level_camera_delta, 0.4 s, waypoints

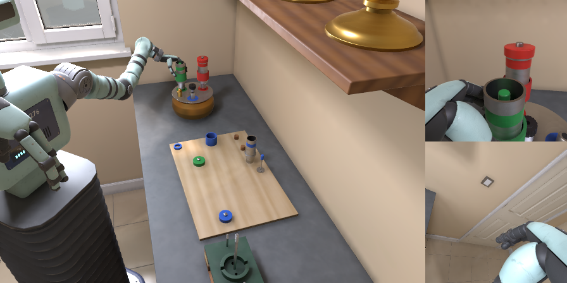R -237 287 312, 0 100 0, 91 0 -42, 81, tips 13 -10 103, 18 89 104, 3 90 105. L -158 716 1451, 48 73 -50, -73 1 -68, 50, tips 13 -8 105, 20 -70 105, 5 -70 105. Base. Camera 920, 0 62 79, 100 0 0

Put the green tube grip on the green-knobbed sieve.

R500500500500500500500 L500500500500500500509t500506500i500494500m500494500 B500500500
